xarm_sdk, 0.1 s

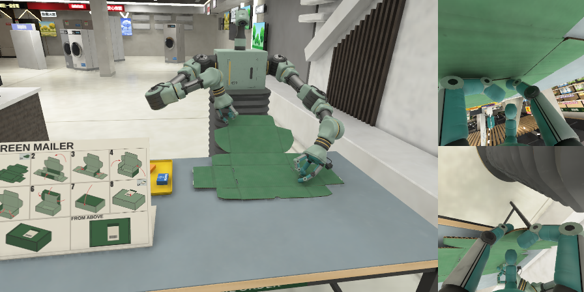R 308 -97 129, -1 37 -93, -1 93 37, 11, tips 0 -3 148, 17 10 108, -16 9 108. L 721 108 17, 32 -58 -75, 79 60 -13, 11, tips 0 -2 146, 16 -9 108, -17 -10 108. Base. Camera 1609 -357 553, -91 14 -39, 15 99 2
right.set_servo_cartesian([308.3, -97.3, 128.5, 158.1, -0.3, -179.6])
right.set_gripper_position(66)
right.move_thumb(0.0, -2.7, 147.9)
right.move_index(16.6, 9.6, 107.8)
right.move_middle(-16.2, 9.4, 108.0)
left.set_servo_cartesian([720.7, 107.5, 16.6, -170.1, 40.7, 133.6])
left.set_gripper_position(65)
left.move_thumb(0.0, -2.1, 145.6)
left.move_index(16.5, -9.2, 108.4)
left.move_middle(-16.6, -9.8, 108.1)
base.move(0.0, 0.0, 0.0)

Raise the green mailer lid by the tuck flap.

right.set_servo_cartesian([351.6, -98.4, 192.4, 157.8, 0.7, -180.1])
right.set_gripper_position(57)
right.move_thumb(0.0, 0.1, 146.5)
right.move_index(16.9, 9.5, 109.1)
right.move_middle(-16.4, 9.7, 107.9)
left.set_servo_cartesian([719.0, 108.5, 4.5, -170.2, 39.8, 133.6])
left.set_gripper_position(123)
left.move_thumb(0.0, 16.9, 153.6)
left.move_index(16.6, -9.4, 108.7)
left.move_middle(-16.6, -9.9, 108.0)
